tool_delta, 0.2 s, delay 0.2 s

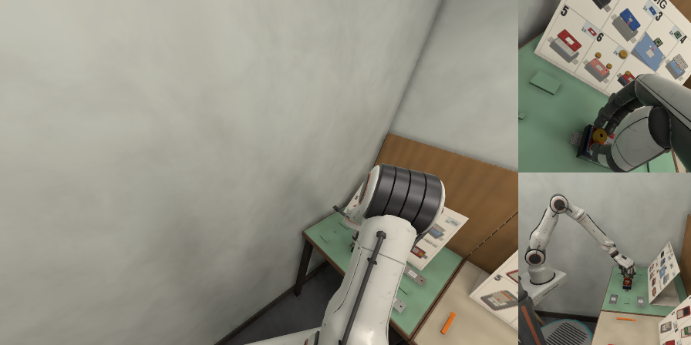R 493 775 538, 4 100 0, 92 -3 40, 24, tips 21 42 177, 34 88 178, 9 87 178, -14 57 94, -30 56 84. Base. Camera 840, 0 56 83, 100 0 0

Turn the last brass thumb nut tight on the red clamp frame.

R500499499500501493489t500509498i499496498m500495498r500500498l500500499 B500500500
